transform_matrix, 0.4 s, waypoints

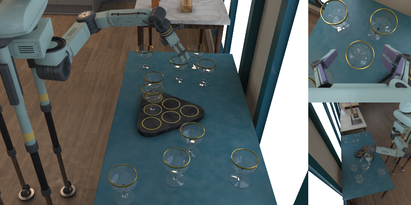R 784 260 151, 49 17 -86, 33 -94 0, 114. Base. Camera 575 -1188 933, 4 80 -60, 100 -5 1
matrix: 0.810 0.329 0.486 0.784 0.283 -0.944 0.167 0.260 0.514 0.002 -0.858 0.151; gripper: 0.114
base: 0.000 0.000 0.000

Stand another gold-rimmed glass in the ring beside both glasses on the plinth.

matrix: 0.812 0.320 0.487 0.785 0.275 -0.947 0.163 0.258 0.514 0.001 -0.858 0.117
